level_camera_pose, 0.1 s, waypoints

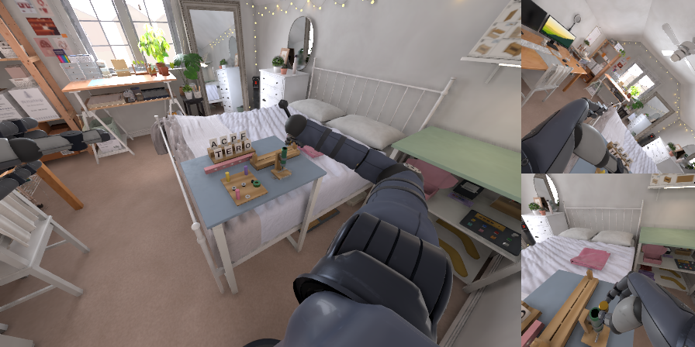R 130 379 680, -33 80 50, 84 0 54, 6, tips 15 32 124, 16 60 125, 7 45 63, -10 43 56, -22 42 51. L -245 96 195, 26 11 96, 96 -3 -26, 96, tips 15 12 123, 21 -106 124, 4 -106 125, -13 -107 122, -28 -104 102. Camera 586, 0 63 77, 100 0 0
R533595420467580550584500554006t500500500i500500500m500500500r500500500l500500500 L439524299526511596596497474096t500500500i500500500m500500500r500500500l500500500

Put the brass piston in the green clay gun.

R535598420469580552586500551000t501512496i502488496r500501500l501499501 L439524299526511596597497474096
